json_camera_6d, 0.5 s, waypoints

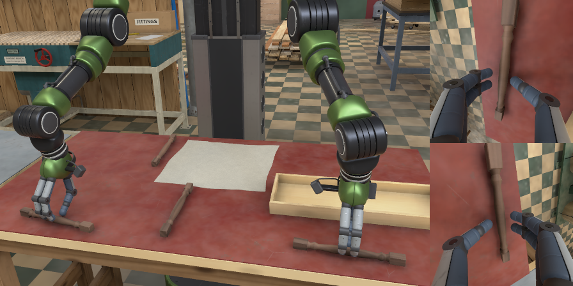R -391 170 969, -9 99 10, -38 5 -92, 30, tips 0 -24 145, 12 23 147, -12 23 147. L 274 209 810, -6 99 9, 31 -7 95, 30, tips 0 24 145, 12 -23 147, -12 -23 147. Base. Camera 559, -5 -91 -41
{"right": {"position": [-0.391, 0.170, 0.969], "rotation": [0.920, 0.118, -0.374, -0.382, 0.055, -0.922], "gripper": 0.030, "thumb": [0.000, -0.024, 0.145], "index": [0.012, 0.023, 0.147], "middle": [-0.012, 0.023, 0.147]}, "left": {"position": [0.274, 0.209, 0.810], "rotation": [-0.947, -0.089, 0.308, 0.314, -0.066, 0.947], "gripper": 0.030, "thumb": [0.000, 0.024, 0.145], "index": [0.012, -0.023, 0.147], "middle": [-0.012, -0.023, 0.147]}, "base": [0.000, 0.000, 0.000]}

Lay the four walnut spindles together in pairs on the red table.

{"right": {"position": [-0.390, 0.179, 0.972], "rotation": [0.920, 0.117, -0.374, -0.382, 0.054, -0.923], "gripper": 0.013, "thumb": [0.000, -0.015, 0.146], "index": [0.012, 0.014, 0.147], "middle": [-0.012, 0.014, 0.147]}, "left": {"position": [0.274, 0.217, 0.813], "rotation": [-0.947, -0.087, 0.308, 0.314, -0.065, 0.947], "gripper": 0.017, "thumb": [0.000, 0.020, 0.145], "index": [0.012, -0.017, 0.147], "middle": [-0.012, -0.015, 0.146]}, "base": [0.000, 0.000, 0.000]}
